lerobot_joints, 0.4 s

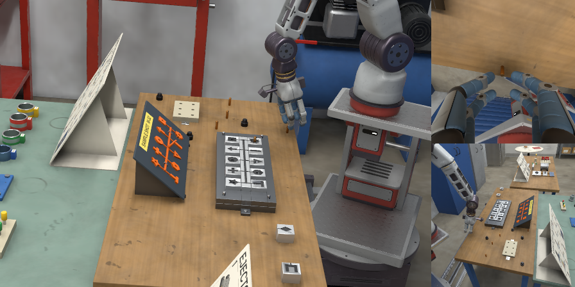R joints 45 25 137 4 36 94, 505 -204 41, -18 23 -96, -80 -60 0, 27, tips 18 -21 146, 18 22 146, -18 20 147, -18 -21 146. Torso joints 396. Base. Camera 2455 261 967, -83 -30 -46, -38 92 8
{"j1.pos": 45.0, "j2.pos": 24.5, "j3.pos": 136.9, "j4.pos": 3.8, "j5.pos": 35.5, "j6.pos": 94.4, "grip.pos": 21, "thumb_x.pos": 18.3, "thumb_y.pos": -21.2, "thumb_z.pos": 146.2, "index_x.pos": 18.4, "index_y.pos": 21.7, "index_z.pos": 146.1, "middle_x.pos": -18.4, "middle_y.pos": 20.1, "middle_z.pos": 146.6, "ring_x.pos": -18.4, "ring_y.pos": -20.9, "ring_z.pos": 146.3, "t1.pos": 395.7, "forward.pos": 0.0, "left.pos": 0.0, "turn_left.pos": 0.0}

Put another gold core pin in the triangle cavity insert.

{"j1.pos": 45.0, "j2.pos": 25.6, "j3.pos": 137.0, "j4.pos": 4.0, "j5.pos": 34.3, "j6.pos": 94.2, "grip.pos": 12, "thumb_x.pos": 18.3, "thumb_y.pos": -14.4, "thumb_z.pos": 146.2, "index_x.pos": 18.4, "index_y.pos": 15.6, "index_z.pos": 146.1, "middle_x.pos": -18.4, "middle_y.pos": 12.1, "middle_z.pos": 146.7, "ring_x.pos": -18.4, "ring_y.pos": -14.6, "ring_z.pos": 146.3, "t1.pos": 395.8, "forward.pos": 0.0, "left.pos": 0.0, "turn_left.pos": 0.0}
